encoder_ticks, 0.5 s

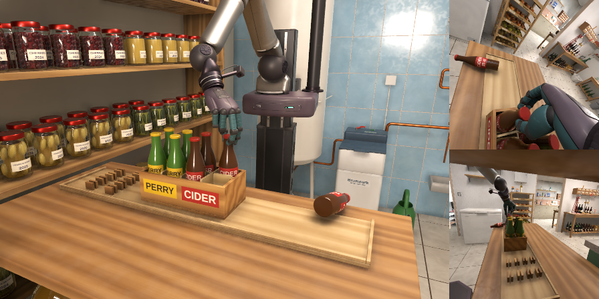R joints 16 39 5 93 50 39 -98, 594 -9 193, 0 1 -100, 68 74 1, 19, tips 15 28 124, 25 61 125, 6 63 125, -10 43 56, -22 42 51. Torso joints 765. Camera 1387 251 410, -91 -31 -28, -32 95 0
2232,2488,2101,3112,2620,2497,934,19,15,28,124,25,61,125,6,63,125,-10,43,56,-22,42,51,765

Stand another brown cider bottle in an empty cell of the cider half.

2229,2474,2096,3110,2608,2509,952,43,14,17,124,25,77,125,6,76,125,-10,42,59,-21,41,53,765
